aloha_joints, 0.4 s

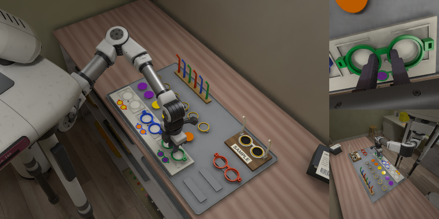R joints -8 106 98 123 81 75 -93, 485 -324 48, 0 0 -100, -33 -94 0, 21. Torso joints 605. Base. Camera -111 -735 1134, 52 39 -76, 59 -81 -1
[-0.133, 1.847, 1.709, 2.144, 1.405, 1.306, -1.631, 0.19, 0.605, 0.000, 0.000, 0.000]

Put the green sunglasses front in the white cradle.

[-0.128, 1.844, 1.715, 2.143, 1.410, 1.303, -1.634, 0.18, 0.605, 0.000, 0.000, 0.000]
